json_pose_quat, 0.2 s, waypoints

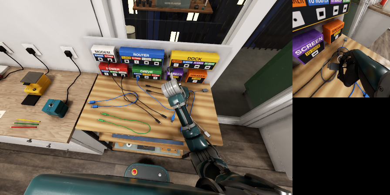R 556 -138 55, 34 18 -92, 24 -97 -10, 0, tips 17 37 106, 22 52 108, 6 45 62, -10 43 56, -22 42 50. Base. Head 6 57. Camera 122 4 665, 54 5 -84, 10 -100 0
{"arm": {"position": [0.556, -0.138, 0.055], "rotation": [0.070, -0.974, -0.111, -0.185], "gripper": 0.000, "thumb": [0.017, 0.037, 0.106], "index": [0.022, 0.052, 0.108], "middle": [0.006, 0.045, 0.062], "ring": [-0.010, 0.043, 0.056], "little": [-0.022, 0.042, 0.050]}, "base": [0.000, 0.000, 0.000], "head": [0.099, 1.000]}

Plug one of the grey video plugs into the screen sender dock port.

{"arm": {"position": [0.566, -0.131, 0.052], "rotation": [0.056, -0.981, -0.034, -0.185], "thumb": [0.018, 0.045, 0.102], "index": [0.021, 0.045, 0.104], "ring": [-0.010, 0.044, 0.056]}}
